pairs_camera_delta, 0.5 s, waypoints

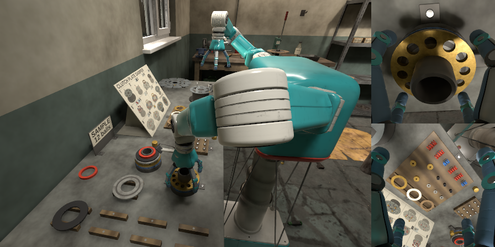R 162 -319 964, -1 86 51, -12 51 -85, 126, tips 0 -72 123, 71 0 123, 0 71 123, -71 0 123. L -3 186 621, 0 86 51, -52 -43 74, 113, tips 0 63 124, 63 0 123, 0 -63 123, -62 0 124. Camera 1366, 1 -86 -51

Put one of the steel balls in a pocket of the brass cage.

R: position x=+0 y=+1 z=+0 rotation rx=-0.2 ry=+0.1 rz=-0.3 index index_x=+1 index_y=+0 index_z=+0 middle middle_x=+0 middle_y=+1 middle_z=+0 ring ring_x=-1 ring_y=+0 ring_z=+0 | L: position x=+3 y=-48 z=-10 rotation rx=+0.0 ry=+0.3 rz=+0.2 grip=+1 thumb thumb_x=+0 thumb_y=+0 thumb_z=-1 index index_x=+0 index_y=+0 index_z=+0 middle middle_x=+0 middle_y=+0 middle_z=+0 ring ring_x=+0 ring_y=+0 ring_z=+0
